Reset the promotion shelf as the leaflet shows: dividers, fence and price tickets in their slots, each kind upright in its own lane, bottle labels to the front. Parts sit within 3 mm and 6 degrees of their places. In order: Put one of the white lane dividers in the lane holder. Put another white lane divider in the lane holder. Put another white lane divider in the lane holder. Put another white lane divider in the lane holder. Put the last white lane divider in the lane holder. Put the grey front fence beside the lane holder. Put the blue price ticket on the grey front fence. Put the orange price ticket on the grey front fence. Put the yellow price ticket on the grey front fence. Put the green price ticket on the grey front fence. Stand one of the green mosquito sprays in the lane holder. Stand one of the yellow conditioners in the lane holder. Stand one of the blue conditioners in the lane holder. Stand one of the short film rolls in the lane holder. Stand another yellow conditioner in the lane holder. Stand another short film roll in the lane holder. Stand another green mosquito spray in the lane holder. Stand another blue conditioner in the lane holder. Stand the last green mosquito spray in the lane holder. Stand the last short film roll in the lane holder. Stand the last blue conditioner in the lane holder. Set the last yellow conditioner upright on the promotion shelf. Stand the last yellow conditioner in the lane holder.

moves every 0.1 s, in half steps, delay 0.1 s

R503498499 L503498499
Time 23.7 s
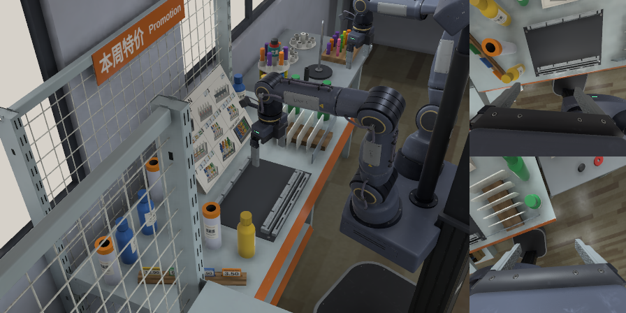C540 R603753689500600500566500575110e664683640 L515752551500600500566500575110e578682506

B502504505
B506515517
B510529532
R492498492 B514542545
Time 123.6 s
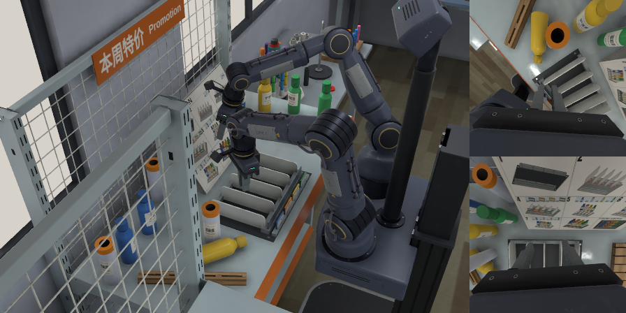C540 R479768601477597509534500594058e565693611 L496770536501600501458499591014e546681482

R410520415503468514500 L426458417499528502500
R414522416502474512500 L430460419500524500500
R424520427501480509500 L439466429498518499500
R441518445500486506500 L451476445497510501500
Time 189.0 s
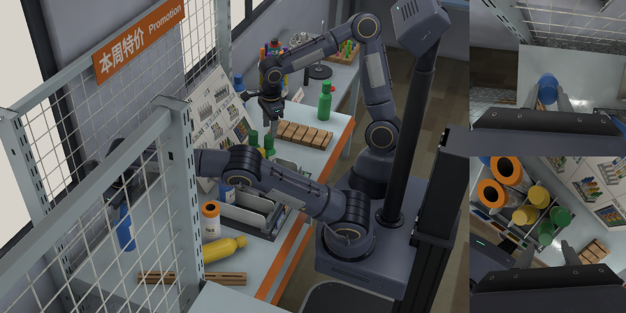C540 R519770610500600499466501594058e593688627 L409769512482598508542500591033e497715496

R560468586500502500500 L596416477500504500500
R568494596500502500500 L608436475500510500500
R571512599500504500500 L616454472500518500500
R573520602 L622462473500522500500
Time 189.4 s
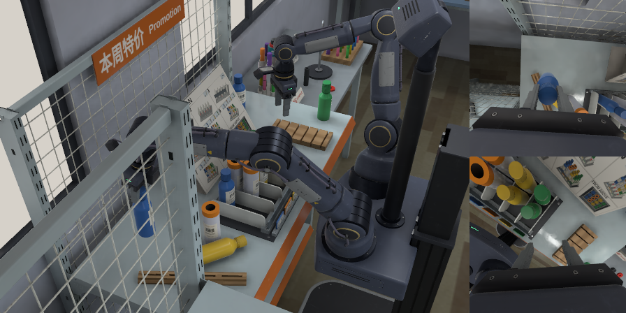C540 R531762627500600499467501595058e607685625 L428752508482598509545500590033e516696488

R573520602502502501500 L626464483499524497500
R571516601502504501500 L622464499499524497500
R572514604 L620462519501524498500
R572510604501502498500 L615458541500524500500
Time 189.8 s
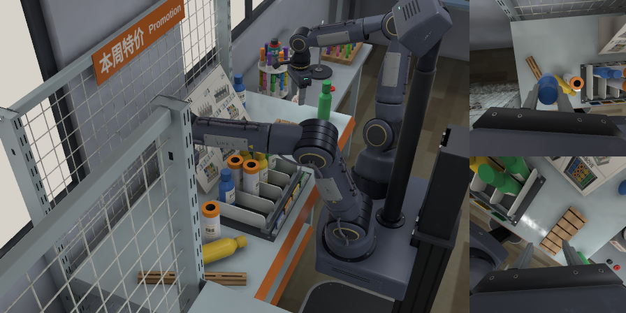C540 R546767649500600499470501595058e616684622 L454744504484598511559500581033e540684478

R571504601501502498500 L599456563500524500500
R573502602502504501500 L587456582501524498500
R571504599 L570458596501522498500
R571506601503502499500 L561462608500522500500
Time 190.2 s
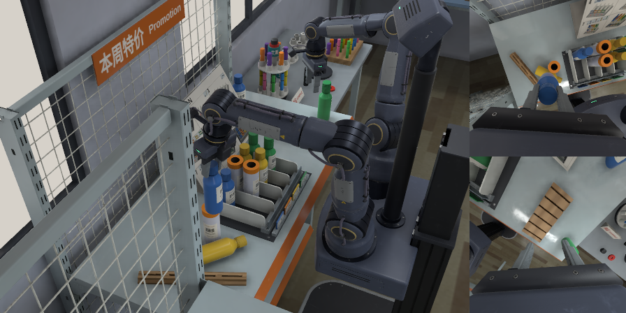C540 R562768672500600499472501596058e618684623 L476735517486598514573500569033e554682473

R568514598501502498500 L553474617500524500500
R559526583500502500500 L546492612500524500500
R540534554 L542524602501522498500
R523534527 L537554587503522499500
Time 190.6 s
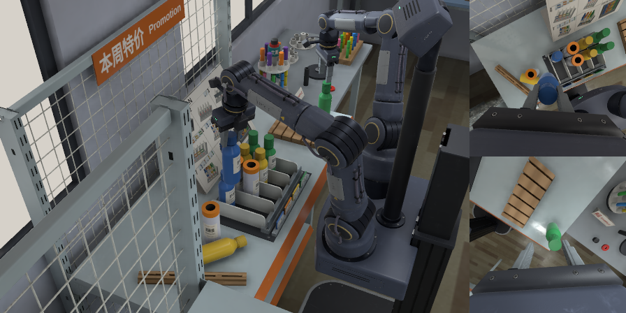C540 R576772693500600499473501596058e615687630 L488730542489598516583501555033e549682477

R508520508 L530584564502522501500
L520604545500522500500
L513614527500518500500
L508606512500512500500
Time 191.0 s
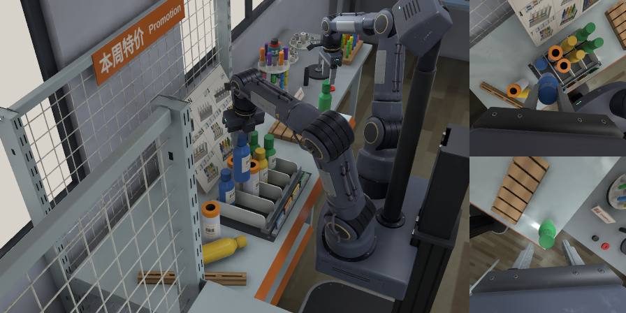C540 R579777697500600499473501596058e614689633 L494744557491598518591500542033e543682482

L506582502500508500500
L501556498
L500528496
hold
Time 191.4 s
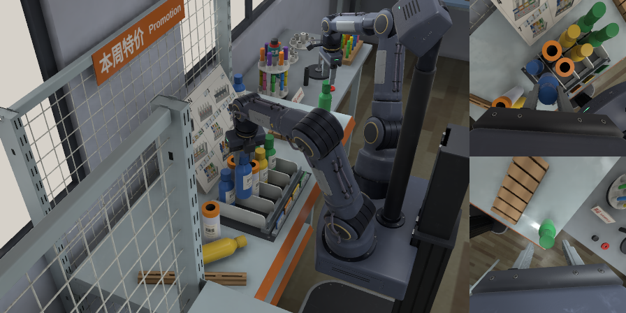C540 R579777697500600500473500596058e614689633 L496765560493598518594500534033e538683486

hold
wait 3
L502500496
R500498496 L500500496
L500500496
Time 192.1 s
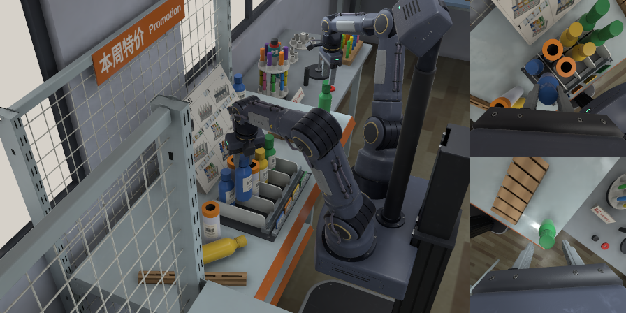C540 R579777697500600500473500596058e614689633 L495768560493598518594500534033e538683486

hold
hold
hold
R499522497 L499526497
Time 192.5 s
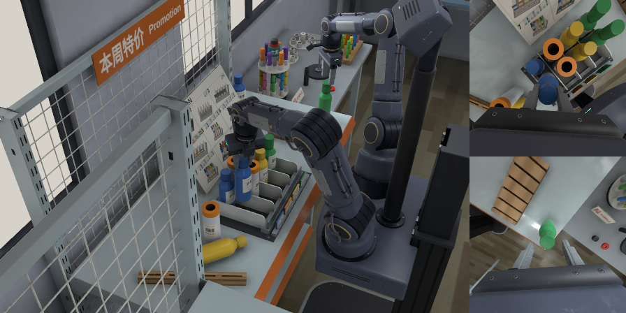C540 R579777696500600500473500596058e614689633 L495768559493598518594500534033e538683486

R497544497500502500500 L494556498
R498552499e498514521 L496570498
R501546498 L499568497
R503528497 L504554495
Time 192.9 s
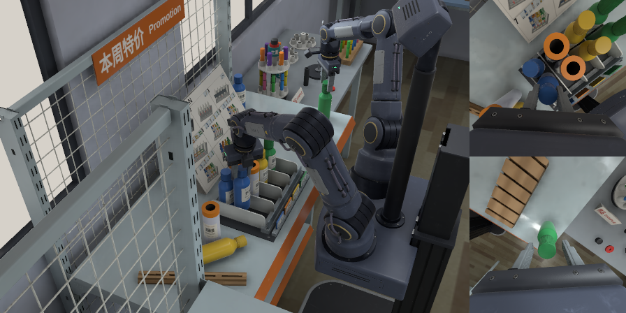C540 R578786696500600499474501597058e613691636 L494780560493598518594500534033e534685489

L502532496
L502514496
hold
hold
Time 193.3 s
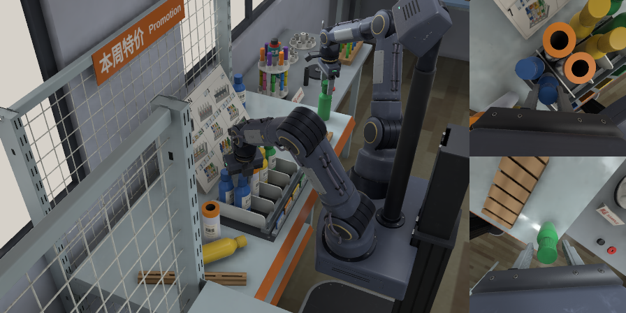C540 R579788696500600499474501597058e613692637 L494787559493598518594500534033e530686492

R501498498502500501460 L501498498502500501512
R501498498502500501460
R501498498500500500460
hold
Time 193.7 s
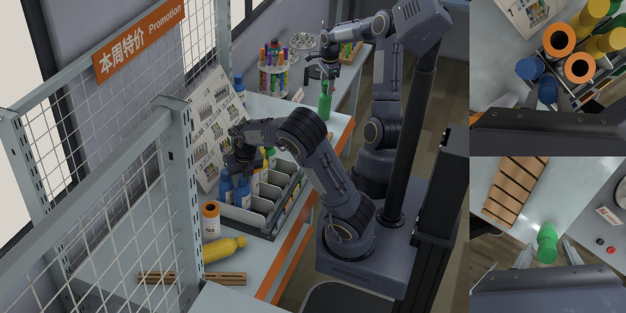C540 R579788696500600500474500597058e613691637 L494787559493598519594500534033e530686491

hold
R501498498500500500460
R501498498500500500467
hold
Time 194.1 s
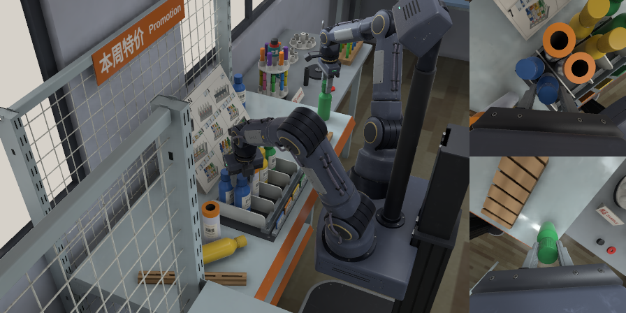C540 R579788696500600500474500597033e613692637 L494787559493598519594500534045e530686491

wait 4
R502468496 L503472493
R500440494 L504444484498496499513
R500424478502504501500 L508428464497476497500
R500424459500510500500 L508426445493454495500
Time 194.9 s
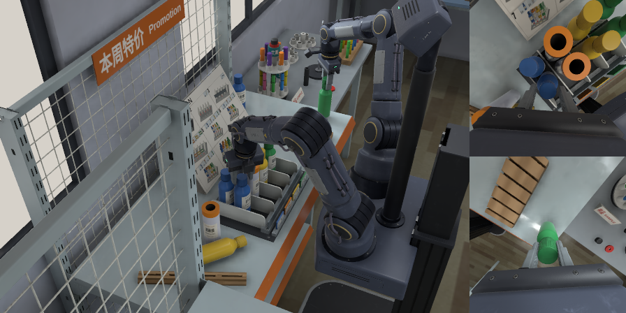C540 R579782696500600500474500597033e614690635 L495781558493598518593500536045e534685488

R498432426500522500500 L506438422490438494500
R495448396500532500500 L506458407489430491500
R496464379500538500500 L506482396491426490500
R496476375500540500500 L506500396492426488500
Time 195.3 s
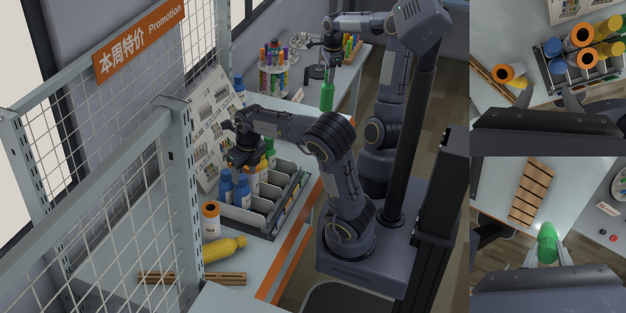C540 R578769681500600500489500599033e620683620 L496768543492599509570500571058e546682480

R489484374498540499500 L506516403492430488500
R482486378498540499500 L508532414494436489500
R470488379498542499500 L506538440497454492500
R458488383499542502500 L505534467498476495500
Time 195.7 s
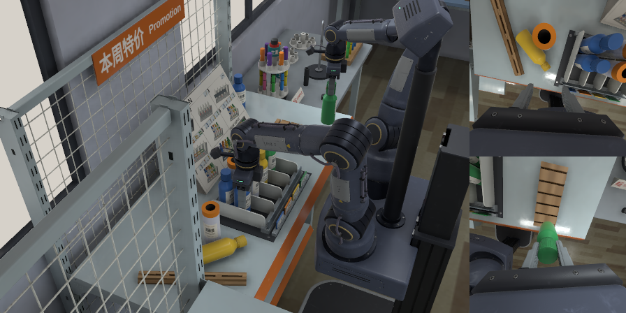C540 R575765654500600501520499598033e630681605 L497771522498600501523500597058e553682474

R445488386499542502500 L502522486499490497500
R435488395497540501500 L502506496
R421488404497540501500
R410488408497542501500
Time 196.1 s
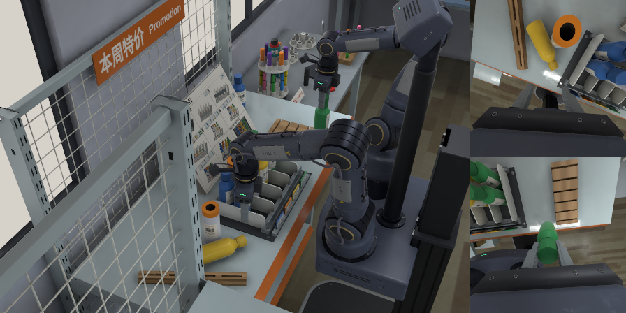C540 R564762630500600501549499587033e634681602 L498776517501600500512500599058e552682474

R407490416497542501500 L500500500
R405496417499540502500
R410508424499534502500
R420520432499526502500e391528569
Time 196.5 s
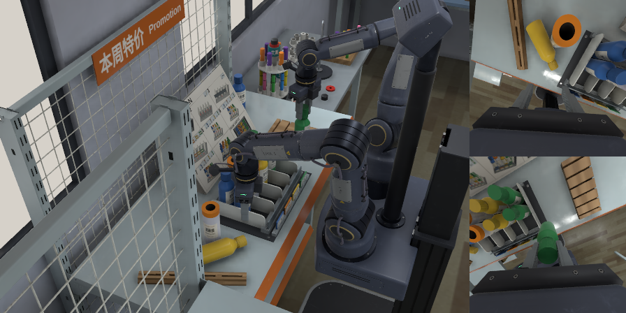C540 R544761611500600501574499568033e619683619 L498776518500600500512500599058e552682474

R448530454497516501500
R475534477
R493522491499502502500
hold
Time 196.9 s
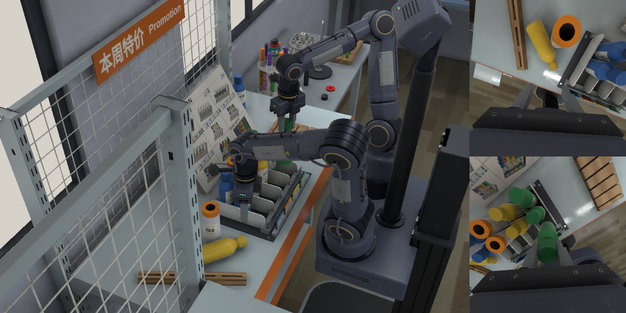C540 R531767601500600500582500557033e602687629 L497776518500600500512500599058e552682474

hold
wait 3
R502498501 L502498501
R503498503
hold
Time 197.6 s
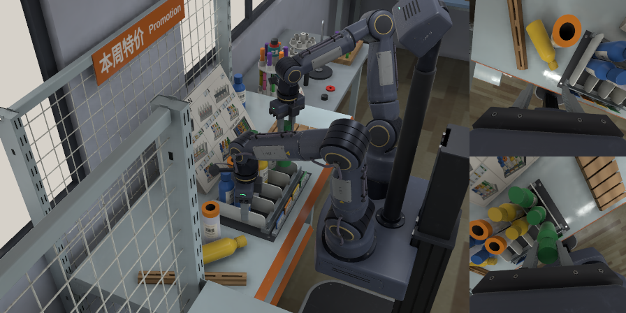C540 R531768601500600500582500557033e601688630 L498776518500600500512500599058e552682474

hold
hold
R501528498 L492480503500516500520
R501558498501502498500 L479464509500534500500
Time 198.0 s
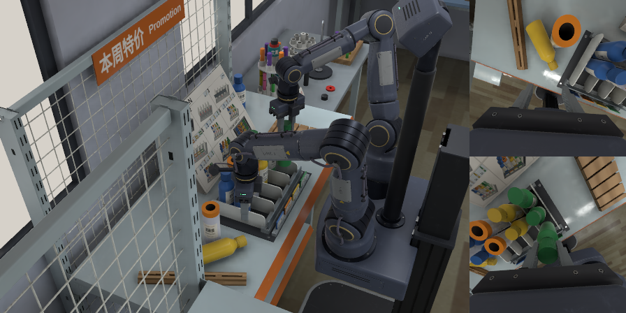C540 R531768601500600500582500557033e601688630 L498776518500600500512500599058e552682474

R500570500 L461468516500554500500
R500566500 L448484520500570500500
R503552499 L441498521500576500500
R503534497500500500512 L441506521500576500500
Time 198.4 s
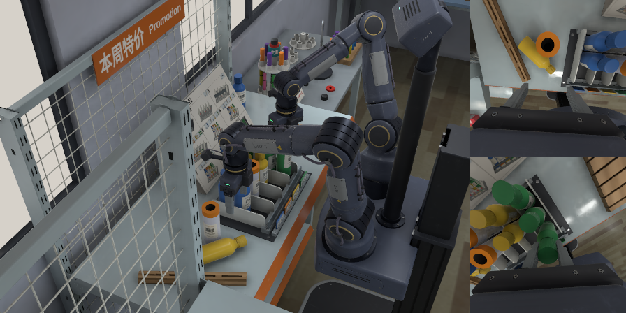C540 R531783601501600501583499556033e594691633 L489771521501600500549500587078e547682477

R503516499 L441514521501578503500
L447520519501574503500
L457524515500560500500
R503500499 L467526512500542500500
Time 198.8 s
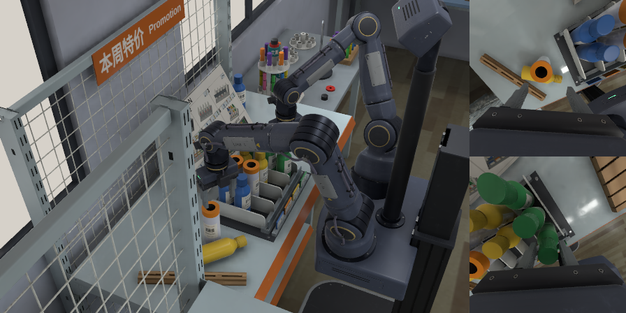C540 R531787601501600501583499556045e592692633 L476774526500600500589500546078e535685483

L482516506501522503500
L497504501
hold
hold
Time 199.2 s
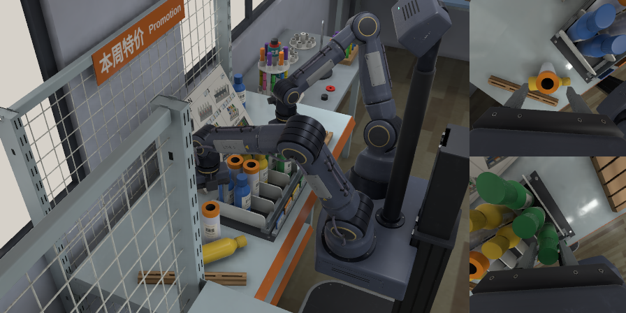C540 R531788601501600500583499556045e592692633 L472778527500600500596500528078e530687485

hold
L497522501
L494546504500498500500
L497554503
